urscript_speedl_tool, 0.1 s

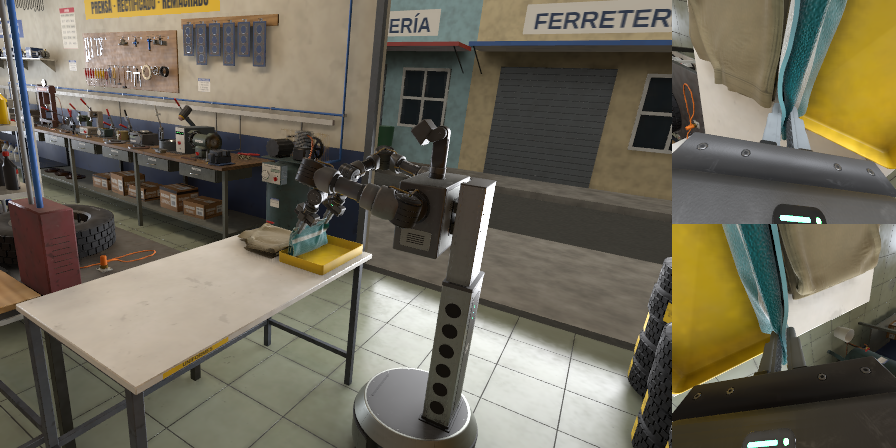R -14 605 2034, -40 88 25, -74 -47 48, 9. L -135 604 1845, -39 88 25, 74 47 -48, 9. Base. Camera 757, 2 29 96, 100 -7 0

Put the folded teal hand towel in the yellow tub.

speedl(in_tool([0.004, -0.076, 0.025, -0.06, -0.02, 0.00]), a=5) # right
rq_move(245) # right
speedl(in_tool([-0.001, 0.079, 0.027, 0.04, 0.01, 0.00]), a=5) # left
rq_move(242) # left
set_base([0.000, 0.000, 0.00])
